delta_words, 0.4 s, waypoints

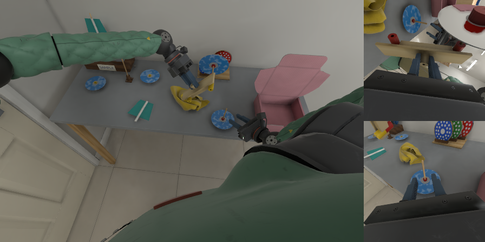R 245 658 430, -47 41 78, 82 -11 56, 35. L 49 520 510, 62 64 -46, 48 -77 -42, 20. Base. Camera 750, 0 84 54, 100 0 0

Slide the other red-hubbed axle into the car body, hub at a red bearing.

R left 1 down 15 away 1 tipnear 8 cw 2 tipleft 2 L right 0 tipaway 0 close 20 B500500500
